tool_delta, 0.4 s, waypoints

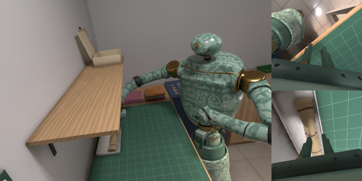R -229 721 966, -18 98 -2, 98 18 5, 28. L 288 735 703, -5 100 -4, -77 -6 -64, 26. Base. Camera 1606, -6 43 90, 99 13 0

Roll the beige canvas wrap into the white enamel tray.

R513523477500501500500 L500500500500500500500 B500500500
